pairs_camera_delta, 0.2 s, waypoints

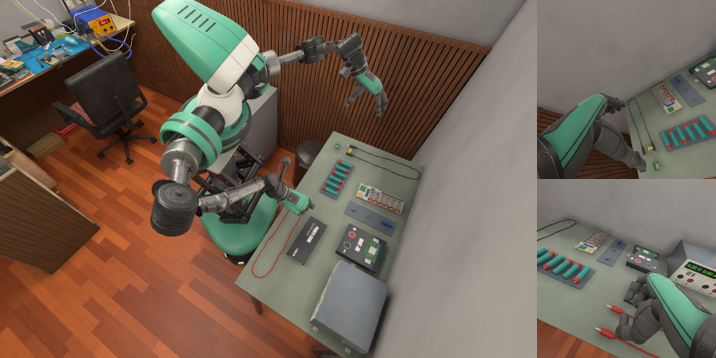R 127 93 982, 20 26 94, 86 42 -30, 15, tips 16 24 106, 18 64 107, 6 43 74, -10 40 66, -21 39 59. L 340 -254 906, 2 56 83, -91 -33 24, 96, tips 15 12 123, 21 -106 124, 4 -106 125, -13 -107 122, -28 -104 102. Base. Camera 945, -2 -56 -83

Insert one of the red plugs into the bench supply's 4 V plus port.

R: position x=+1 y=+11 z=+31 rotation rx=+1.7 ry=+1.4 rz=-0.4 grip=-3 thumb thumb_x=+1 thumb_y=+4 thumb_z=+0 index index_x=+0 index_y=+0 index_z=+0 middle middle_x=-1 middle_y=+0 middle_z=+1 ring ring_x=+0 ring_y=+0 ring_z=+0 little little_x=+0 little_y=+0 little_z=+0 | L: position x=+0 y=+0 z=+0 | base forward=+0 left=+0 turn_left=+0.0
